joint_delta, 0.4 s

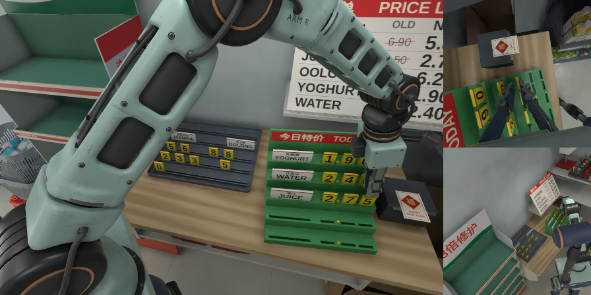R joints -3 43 -13 85 3 41 -148, 649 -102 159, 19 -15 -97, -64 -77 -1, 15. Torso joints 436. Base. Camera 155 -230 658, 36 64 -68, 85 -53 -5

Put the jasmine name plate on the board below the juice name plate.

R433391484574480552559500
